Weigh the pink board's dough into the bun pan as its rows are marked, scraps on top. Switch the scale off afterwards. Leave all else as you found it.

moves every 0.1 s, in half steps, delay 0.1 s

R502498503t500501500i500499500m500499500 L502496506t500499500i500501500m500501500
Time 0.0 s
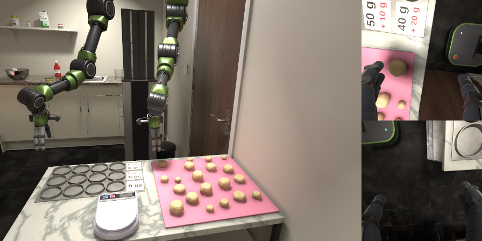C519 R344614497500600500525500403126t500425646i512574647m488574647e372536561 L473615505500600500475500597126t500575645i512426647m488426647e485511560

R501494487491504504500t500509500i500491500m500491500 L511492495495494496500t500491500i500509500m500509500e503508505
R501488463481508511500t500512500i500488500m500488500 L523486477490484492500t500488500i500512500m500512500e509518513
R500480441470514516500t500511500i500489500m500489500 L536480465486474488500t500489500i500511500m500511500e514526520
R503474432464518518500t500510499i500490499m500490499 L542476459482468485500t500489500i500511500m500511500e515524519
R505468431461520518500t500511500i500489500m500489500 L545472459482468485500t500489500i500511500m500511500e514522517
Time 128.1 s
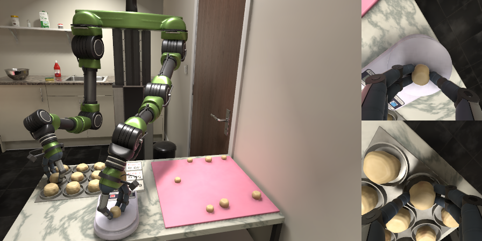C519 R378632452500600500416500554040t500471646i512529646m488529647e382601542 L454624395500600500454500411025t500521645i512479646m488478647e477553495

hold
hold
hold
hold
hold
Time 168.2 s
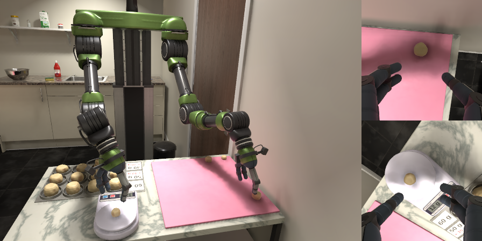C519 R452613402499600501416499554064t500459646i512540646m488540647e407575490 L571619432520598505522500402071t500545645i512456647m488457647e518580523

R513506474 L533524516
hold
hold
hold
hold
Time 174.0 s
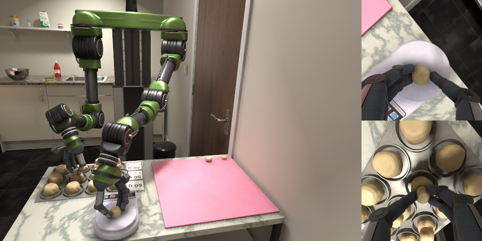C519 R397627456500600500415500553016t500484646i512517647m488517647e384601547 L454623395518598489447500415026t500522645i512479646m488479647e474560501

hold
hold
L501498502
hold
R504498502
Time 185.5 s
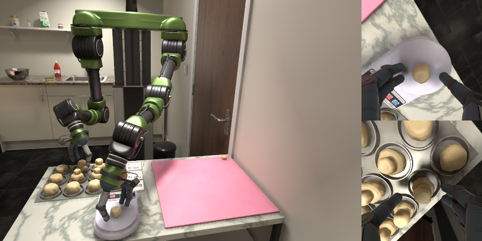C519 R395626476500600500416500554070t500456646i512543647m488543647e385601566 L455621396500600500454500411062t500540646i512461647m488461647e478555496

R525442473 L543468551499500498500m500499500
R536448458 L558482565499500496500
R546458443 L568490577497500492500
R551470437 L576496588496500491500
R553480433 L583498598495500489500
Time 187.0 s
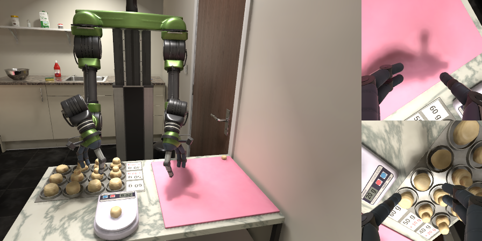C519 R422613439500600500416500554072t500455646i512544647m488544647e391597523 L503615448518598490454499411064t500541645i512460646m488460647e494597547

R555498432 L592498607495500486500
R555498432 L592498607495500486500
R554498430 L592500607494500487500
R552498432 L592500607494500487500
R553498433 L592500607494500487500
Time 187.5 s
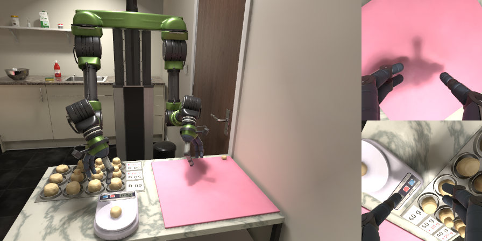C519 R434613424500600500416500554072t500455646i512544647m488544647e396591510 L523615469527595485454500411064t500541645i512460646m488460647e495601567

R553498433 L592500607495500486500
R555498432 L592500607496500488500
R552498432 L592500607498498490500
R551498433 L592502607
R547498438 L590510603
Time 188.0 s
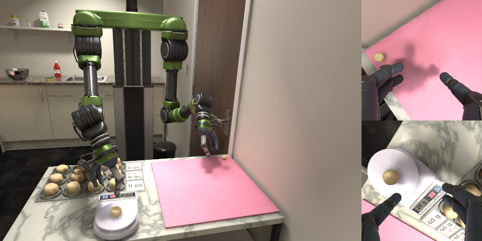C519 R445613409500600501416499554072t500455646i512544647m488544647e403581497 L543615491534592481453499412064t500541645i512460646m488460647e488601582

R544498445 L586520601
R538502454 L571534584
R529506465 L550546560
R518508477 L527544535
R509504489 L510528518
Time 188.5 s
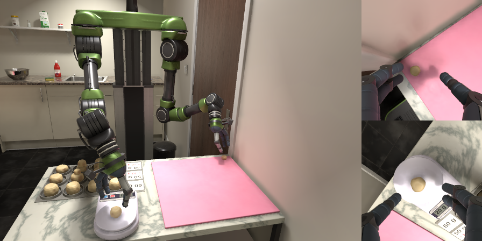C519 R454614397500600500416500554072t500455646i512544647m488544647e409571487 L560620510536592481454500411064t500541645i512460646m488460647e483601583

hold
hold
hold
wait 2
R497498502 L499498498
R494498502
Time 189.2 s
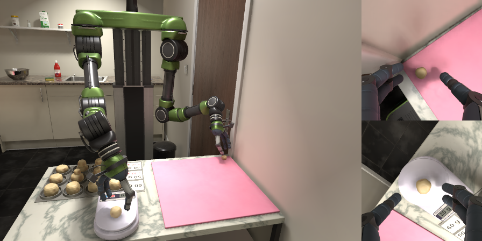C519 R455614396500600500416500554072t500455646i512544647m488544647e410569486 L561624512536592482454500411064t500541645i512460646m488460647e482601583

L497498500
hold
hold
hold
R498524501t500504500i500496500m500496500 L498522501t500496500i500504500m500504500
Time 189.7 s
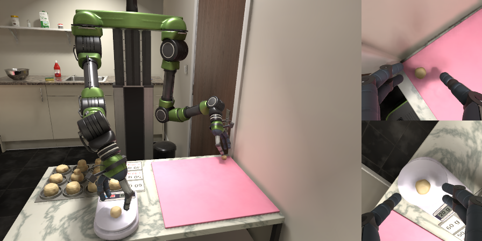C519 R455614396500600500416500554072t500455646i512544647m488544647e409569486 L561624511536592482454500411064t500541645i512460646m488460647e482601583

R497546502t500512500i500489500m500488500 L498542501t500488500i500512500m500512500
R497556502t500512500i500488500m500488500 L498550501t500488500i500512500m500512500
R497546502t500512500i500488500m500488500 L498542501t500488500i500512500m500512500
R498528501t500512500i500487500m500488500 L498526501t500488500i500512500m500512500
Rt500512500i500487500m500488500 Lt500488500i500512500m500512500
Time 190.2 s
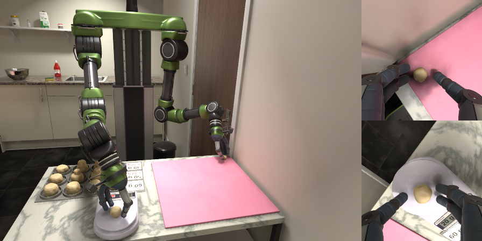C519 R454623396500600500416500554046t500468646i512531647m488532647e409570486 L561631511536592482454500411038t500528646i512473647m488473647e480600584

Rt500512500i500488500m500487500 Li500508500
Rt500502499i500498499m500498499 L500500503t500498500i500501500m500502500
Rt500502499i500498499m500498499 Lt500499500i500501500m500502500
Rt500502499i500497499m500498499 Lt500499500i500501500
hold
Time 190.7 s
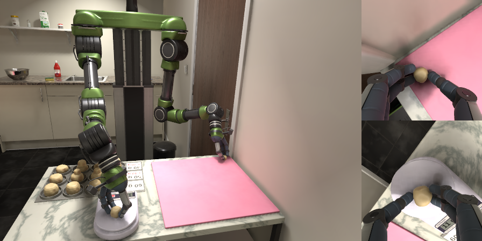C519 R455624396500600500416500554027t500477645i512521647m488522646e409570486 L561632511536592482454500411021t500519646i512481647m488481647e480600585

hold
Rt500502500 Lt500498500i500501500m500502500
Rm500499500
Li500501500
Li500502499
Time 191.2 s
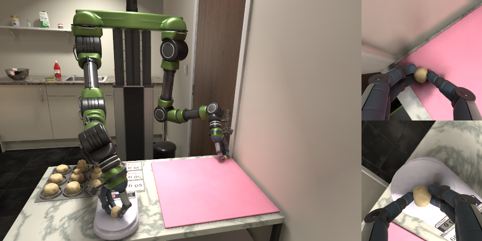C519 R455624396500600500416500554024t500479645i512519647m488520646e409570486 L561632512536592482454500411018t500517646i512482647m488482647e480600585

R497490502 L498484501m500502499
R495478506 L497460500t500498499
R481470518 L483436483i500501500
R464472532 L461424459
R448480548500502500500 L436432433500502500500
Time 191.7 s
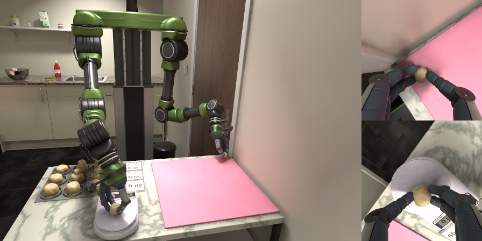C519 R453621397500600500416500554024t500479645i512519647m488520646e408571487 L560626510536591482454500411016t500516645i512484646m488483646e481601584

R436488559 L418448414
R431492565502504499500 L409468402497504500500
R425496567502506499500 L406484400
R425498570503506500500 L404492398498504501500
R425500570501506502500 L404496398
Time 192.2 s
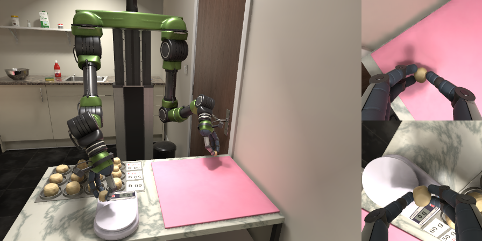C519 R440619409501600500417501556024t500479645i512519647m488520646e401583498 L543617491536591481453500412015t500516645i512484646m488483646e487601584

R425498570501506502500 L404498398498504501500
R423500571501506502500 L404498398
R423498571500506500500 L404498398
R424500573500506500500 L404500398498504501500
R425498570 L404498398
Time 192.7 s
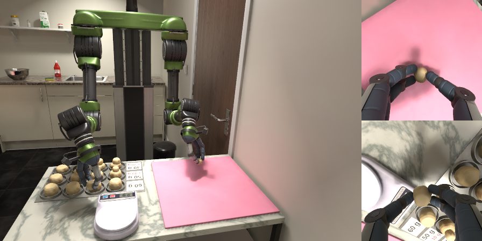C519 R424619424500600500420501560024t500479645i512519647m488520646e393592513 L523617470536591480451500413015t500516645i512484646m488483646e492602574

R425498570503506500500 L404498398500504500500
R425498570503506500500 L404498398
R424500573501506502500 L406498397498504501500
R426500572500506500500 L404498398498504501500
R426500572 L404498398498504501500
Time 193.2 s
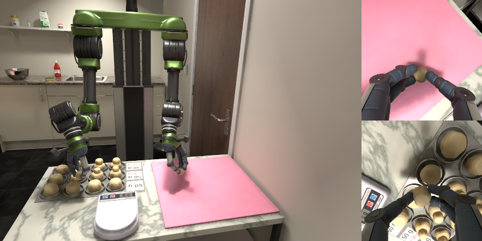C519 R408619439500600500422500563024t500479645i512519647m488520646e387598527 L502617448535591480449501414015t500516645i512484646m488483646e492599556

R425498570501506502500 L404498398
R426498572501506502500 L406498400498504501500
R426498572501506502500 L407498399
R426500572500506500500 L407498399498504501500
R426500572 L407496399
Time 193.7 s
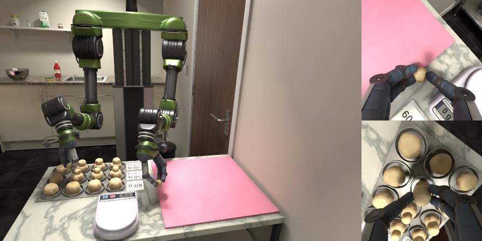C519 R393619454500600500425500566024t500479645i512519647m488520646e384601542 L482617426535591479447501415015t500516645i512484646m488483646e486593537

R426500572 L406496400
R426504569 L408496401
R428510568 L412498406
R444522556 L420502414
R463536538 L429508423498502501500
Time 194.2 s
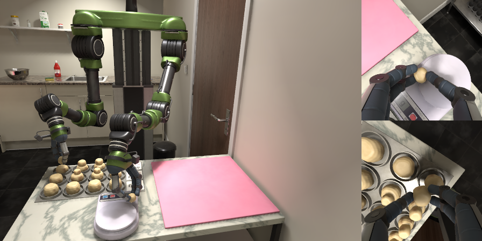C519 R377620468501600499426501567024t500479645i512519647m488520646e385602554 L462617405535591479447501415015t500516645i512484646m488483646e476578517

R481542521501500502500 L448520444
R492538510 L473532468
R499526506 L490534490
hold
R502504503
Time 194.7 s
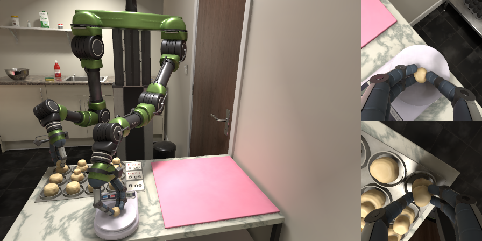C519 R373628472500600500426500567024t500479645i512519647m488520646e387601560 L453623396534591478446500416015t500516645i512484646m488483646e470565505

hold
hold
hold
hold
hold
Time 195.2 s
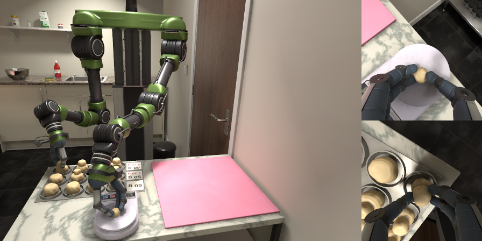C519 R373628472500600500426500567024t500479645i512519647m488520646e387601561 L453623396534591478446500416015t500516645i512484646m488483646e470565505

R504498502 L505498504
hold
R504498502
Lm500501500
hold
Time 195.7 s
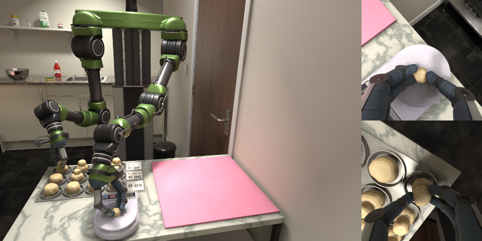C519 R374628472500600500426500567024t500479645i512519647m488520646e387601561 L454623396534591478446500416015t500516645i512484646m488483646e470566506

hold
hold
R501496502t500501500i500499500 Lt500501500i500499500
Rt500495500i500505500m500505500 L501496502t500509501i500491501m500492501
R501494502t500486501i500515501m500514501 L501494502t500523501i500477501m500478501
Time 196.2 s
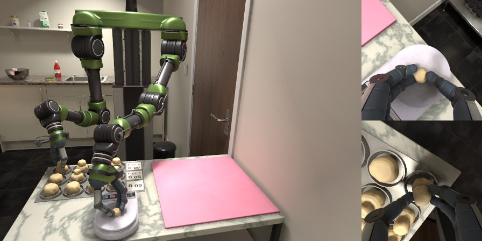C519 R374628472500600500426500567024t500479645i512519647m488520646e387601561 L454623396534591478446500416016t500517645i512484646m488483647e470566506

R501490502t500481500i500520500m500519500 L501492502t500530500i500470500m500471500
R504466499t500484500i500517500m500516500 L502482503t500525499m500476499
R513442494 L503470505i500486499
R537428469 L512460514
R563432446500498500500 L521456519501500502500m500497500
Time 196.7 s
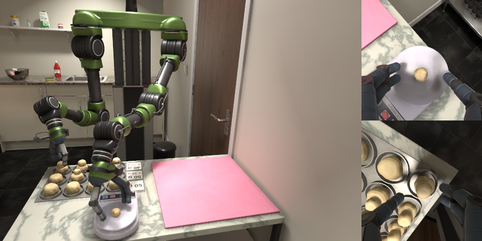C519 R375622471500600500426500567063t500459646i512540647m488540647e386601559 L454620396534591478446500416077t500548645i512454647m488454647e470566506

R586448425500494500500 L535460529503500505500
R598466414500492500500 L546466538507500510500i500499500
R605480409500492500500 L557476546509500513500
R607488408500492500500 L561482552510500518500
R607494408499492498500 L566486556510500518500
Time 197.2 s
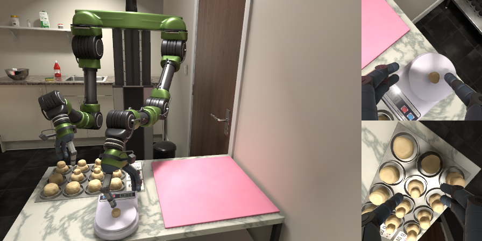C519 R393613454499600501423499564065t500459646i512540647m488540647e383601541 L462613403529594481446500416080t500549645i512452646m488452647e475573511

R607496408499492498500 L567490558511500519500
R607498408499492498500 L567494558513500518500
R607498408499492498500 L569498557513500518500
R605498407499492498500 L569498557513498518500
R605498407497492500500 L569498557513498518500
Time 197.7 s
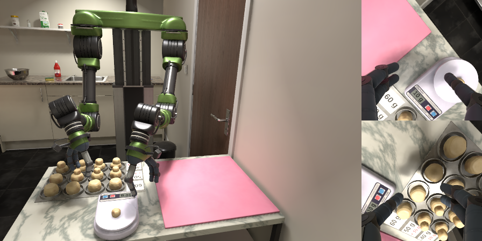C519 R415613433500600501419499559065t500458646i512540647m488540647e388596522 L476612414516598489446499416080t500549645i512452646m488452647e485580517

R605498407497492500500 L567498558513500518500
R605498409497492500500 L567498558513500518500
R604498408 L567498558511500516500
R604498408499494498500 L565498555510500515500
R601498410 L557498550
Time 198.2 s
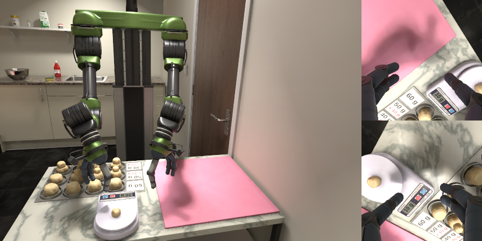C519 R437613413500600501416499555065t500458646i512540647m488540647e398586503 L490612426503600498446500416080t500549645i512452646m488452647e493585523

R594498415 L549498546
R579504428 L539498538
R559508444 L531498530
R536508468497500500500 L518498519
hold
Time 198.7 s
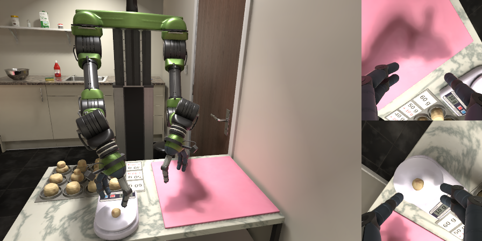C519 R454614397500600501416499554065t500458646i512540647m488540647e408571487 L499612434500600500446500416080t500549645i512452646m488452647e498588528

hold
hold
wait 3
R497498502
L498498501
R497500502
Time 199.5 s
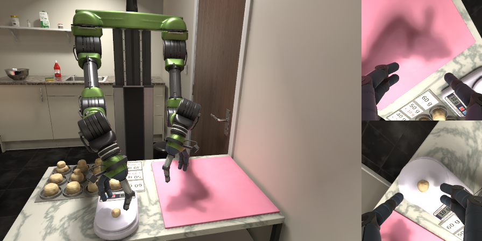C519 R455614396500600500416500554065t500458646i512540647m488540647e410569486 L500612434500600500446500416080t500549645i512452646m488452647e498588529

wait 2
L498500501
hold
R498502501t500504500i500496500m500496500
R498522501t500512500i500488500m500488500
R497544500m500488500
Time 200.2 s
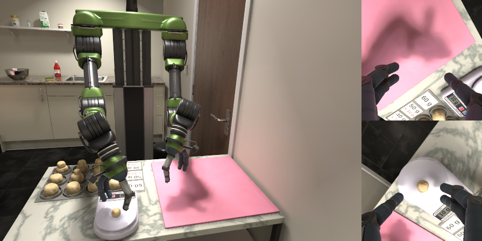C519 R455615395500600500416500554064t500459646i512540647m488540647e409569486 L500612434500600500446500416080t500549645i512452646m488452647e498588529

R498552501t500512500i500488500m500488500
R498546501t500513500i500487500m500488500
R498528501t500513500i500487500m500488500
Rt500509500i500491500
Rt500502499i500498499m500498499
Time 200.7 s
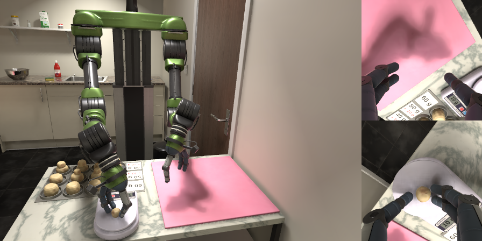C519 R455624395500600501416500554027t500478646i512522647m488522647e409569486 L500612434500600500446500416080t500549645i512452646m488452647e498588529

Rt500502499i500498499m500498499
Ri500498499
R500498503m500498500
hold
hold
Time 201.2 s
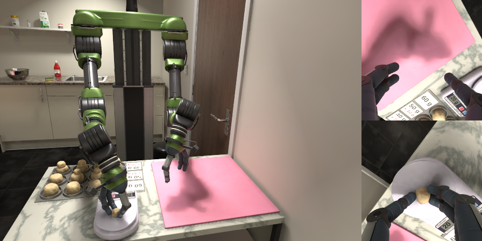C519 R455624395500600500416500554019t500482645i512518646m488518646e409569486 L500612434500600500446500416080t500549645i512452646m488452647e498588529

hold
hold
hold
R501498504
hold
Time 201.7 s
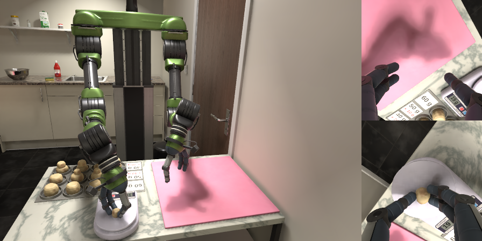C519 R455624395500600500416500554019t500482645i512517646m488518646e409569486 L500612434500600500446500416080t500549645i512452646m488452647e498588529

hold
hold
R491480509
R481464515
R456460531
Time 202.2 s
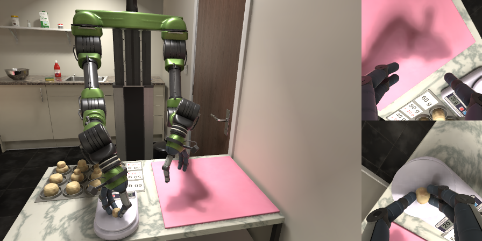C519 R455624396500600500416500554019t500482645i512517646m488518646e409570486 L500612434500600500446500416080t500549645i512452646m488452647e498588529

R431466548500502500500
R409480566
R398488574500504500500
R391494579
R391498579500504500500
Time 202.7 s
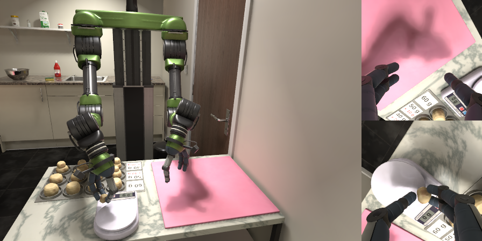C519 R441618405500600500416500555018t500482645i512517646m488518646e401581496 L500612434500600500446500416080t500549645i512452646m488452647e498588529

R393500580501504502500
R391500579503506500500
R391500579
R391498579500504500500
R391498579500504500500
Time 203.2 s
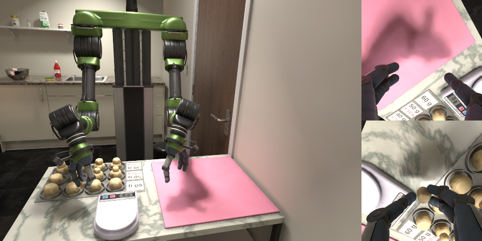C519 R418617422501600500418500557018t500482645i512517646m488518646e391592512 L500612434500600500446500416080t500549645i512452646m488452647e498588529

R391500579501504502500
R393500577501504502500
R394500579501504502500
R394500579
R397504577
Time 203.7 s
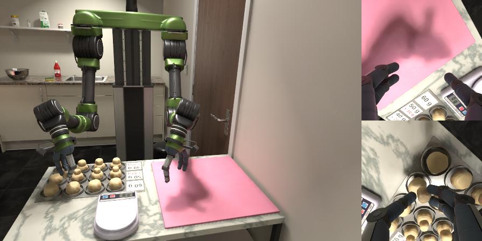C519 R396618438500600499420501560018t500482645i512517646m488518646e383598528 L500612434500600500446500416080t500549645i512452646m488452647e498588529

R411520565
R431538551
R459546531
R480544517
R495530506
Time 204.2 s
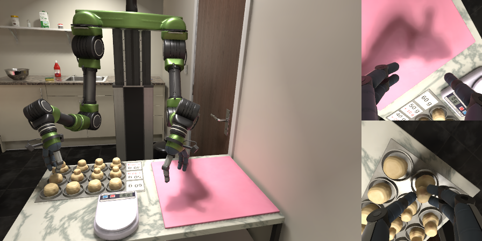C519 R379623451500600500420501560018t500482645i512517646m488518646e381601540 L500612434500600500446500416080t500549645i512452646m488452647e498588529

hold
hold
hold
hold
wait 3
R501498502
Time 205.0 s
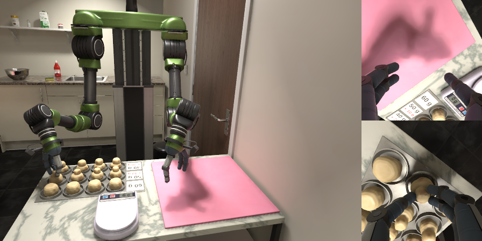C519 R378627452500600500420500560018t500482645i512517646m488518646e382601541 L500612434500600500446500416080t500549645i512452646m488452647e498588529

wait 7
R501498502t500499500i500501500m500501500
R501496502t500490501i500510501m500510501
Rt500480501i500520501m500520501
R501490502t500478500i500522500m500521500
R504470499
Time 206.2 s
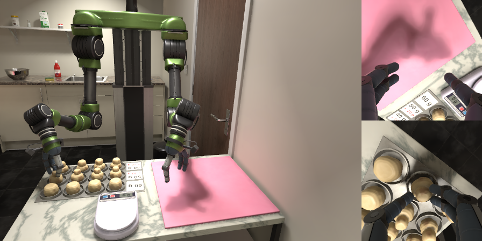C519 R378626451500600500420500560035t500474646i512525647m488526647e382601541 L500612434500600500446500416080t500549645i512452646m488452647e498588529

R512448496
R540436484494500499500
R570436471489498498500
R596448459480494497500
R612464454478492496500
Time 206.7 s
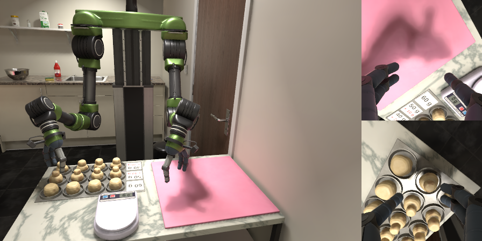C519 R383617449500600497420502560066t500458645i512541647m488541647e382600537 L500612434500600500446500416080t500549645i512452646m488452647e498588529

R618480452475492496500
R619490451472492495500
R619496451472492495500
R619498451472492495500
R618500449472492495500
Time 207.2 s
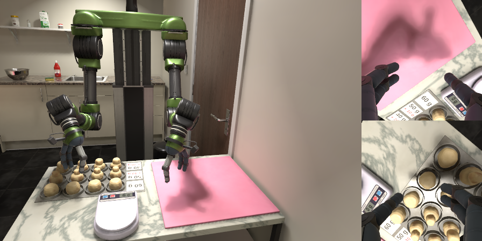C519 R407613437503598480417513554066t500458645i512541647m488541647e385600535 L500612434500600500446500416080t500549645i512452646m488452647e498588529

R620500448472492495500
R620500448471492496500
R618500449472492495500
R615500451478494496500
R609502453485496496500
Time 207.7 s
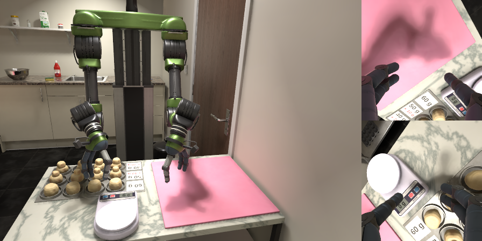C519 R432612425507592462414525545066t500458645i512541647m488541647e391599531 L500612434500600500446500416080t500549645i512452646m488452647e498588529

R592504460
R570508471
R542508483
hold
hold
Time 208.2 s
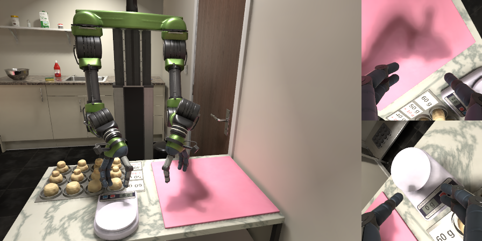C519 R451614417509590456414529542066t500458645i512541647m488541647e397596524 L500612434500600500446500416080t500549645i512452646m488452647e498588529

hold
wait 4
R498498501
hold
hold
R498520501
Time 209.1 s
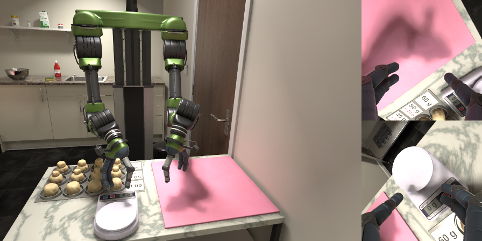C519 R451614416509589456414529542066t500458645i512541647m488541647e397596523 L500612434500600500446500416080t500549645i512452646m488452647e498588529

R497538502
R497550502
R498546504
R500536503
R500526503
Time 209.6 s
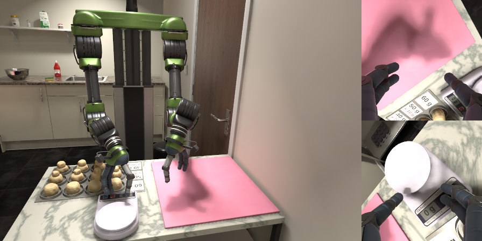C519 R451622416509589456414529542066t500458645i512541647m488541647e396597525 L500612434500600500446500416080t500549645i512452646m488452647e498588529

R500514503
R500508503
hold
R501502502500500500500
R501490502m500502501
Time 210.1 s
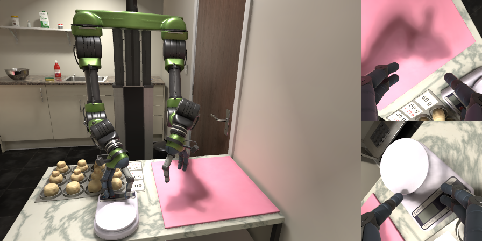C519 R451624417509589456414529542065t500458645i512541647m488540646e396597526 L500612434500600500446500416080t500549645i512452646m488452647e498588529

R501474502
R501450502
R498434501
R498444501
Rm500499500
